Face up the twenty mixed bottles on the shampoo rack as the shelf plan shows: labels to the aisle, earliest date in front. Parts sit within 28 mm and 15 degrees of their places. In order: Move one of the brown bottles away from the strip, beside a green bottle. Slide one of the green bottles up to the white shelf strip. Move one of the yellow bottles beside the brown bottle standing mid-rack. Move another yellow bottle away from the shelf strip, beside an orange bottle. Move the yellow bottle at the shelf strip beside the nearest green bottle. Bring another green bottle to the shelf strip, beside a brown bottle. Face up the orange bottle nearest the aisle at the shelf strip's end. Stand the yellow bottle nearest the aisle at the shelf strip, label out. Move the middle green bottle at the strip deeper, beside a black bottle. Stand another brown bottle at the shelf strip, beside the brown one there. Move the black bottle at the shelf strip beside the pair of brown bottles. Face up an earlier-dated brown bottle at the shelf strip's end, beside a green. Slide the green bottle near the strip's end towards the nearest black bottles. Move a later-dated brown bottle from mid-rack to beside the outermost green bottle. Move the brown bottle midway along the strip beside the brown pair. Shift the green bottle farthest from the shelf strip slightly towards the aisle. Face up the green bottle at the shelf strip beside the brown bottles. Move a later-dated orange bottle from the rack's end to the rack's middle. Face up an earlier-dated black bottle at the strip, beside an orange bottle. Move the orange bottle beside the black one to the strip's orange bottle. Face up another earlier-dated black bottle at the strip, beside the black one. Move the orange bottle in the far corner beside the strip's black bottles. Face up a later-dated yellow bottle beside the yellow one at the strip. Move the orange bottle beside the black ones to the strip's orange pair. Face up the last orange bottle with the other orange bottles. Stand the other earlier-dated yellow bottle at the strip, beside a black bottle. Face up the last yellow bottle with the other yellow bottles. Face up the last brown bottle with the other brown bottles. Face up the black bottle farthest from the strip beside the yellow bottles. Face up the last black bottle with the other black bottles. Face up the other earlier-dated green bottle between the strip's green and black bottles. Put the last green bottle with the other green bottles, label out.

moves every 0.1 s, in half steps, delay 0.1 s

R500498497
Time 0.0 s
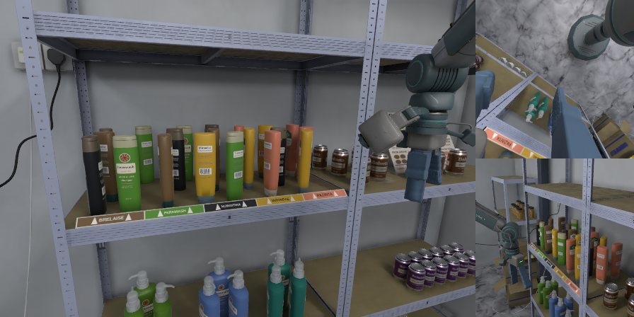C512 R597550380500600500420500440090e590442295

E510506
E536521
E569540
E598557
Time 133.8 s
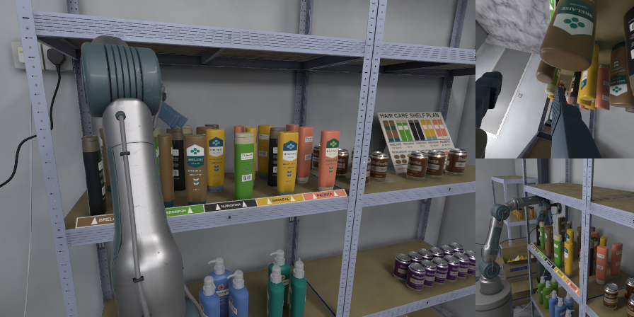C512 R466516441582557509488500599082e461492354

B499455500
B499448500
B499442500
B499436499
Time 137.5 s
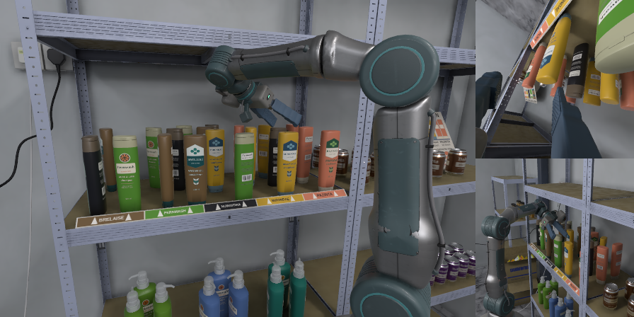C512 R528516452556557561426501567082e569487358

R438498468500460503500
R437498468499460503500
R438498469500460500500
R440498470500460500500
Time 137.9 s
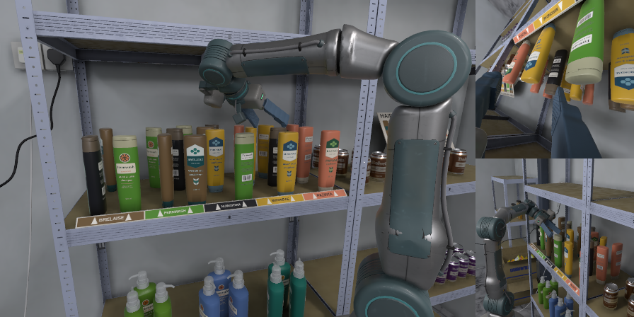C512 R514516445536557574410500543082e575487354

R441498470499460503500
R442498470499460503500
R443496470498460500500
R442498471500460500500
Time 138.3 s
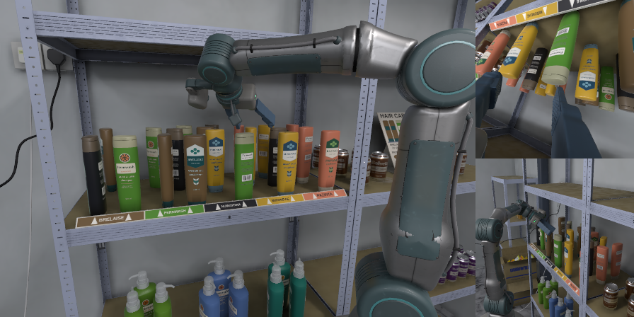C512 R501516439513557581401501515082e580487352

R443498473500460502500
R444498472500460502500
R445498473498460502500
R445496475498460502500
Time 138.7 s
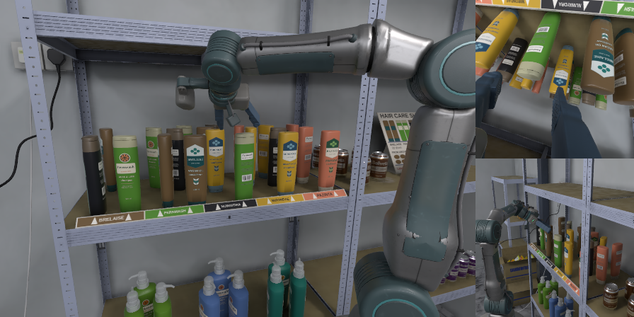C512 R489516434490557582401501487082e585487351

R446496477500460502500
R446498477500460500500
R446498479500460500500
R445498480499460502500
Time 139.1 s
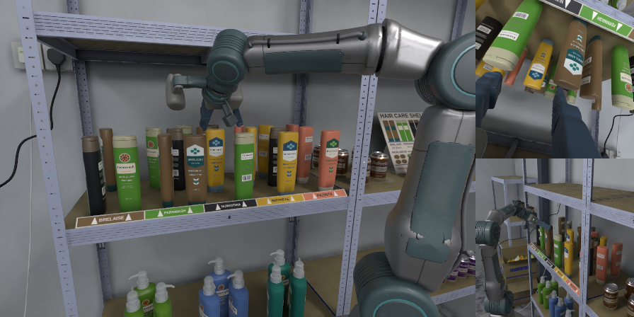C512 R477516429467557575409501459082e587488351

R447496480499460502500
R447496483499460502500
R446498483499460502500
R445498485499460502500
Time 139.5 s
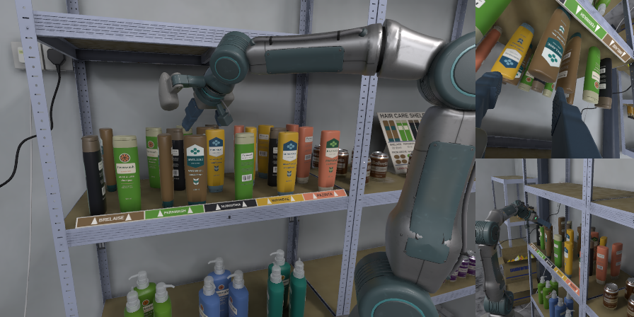C512 R465516425447557562424501435082e586488350

R445498486500460500500
R445498487500460500500
R445498487498460501500
R445496488499460503500
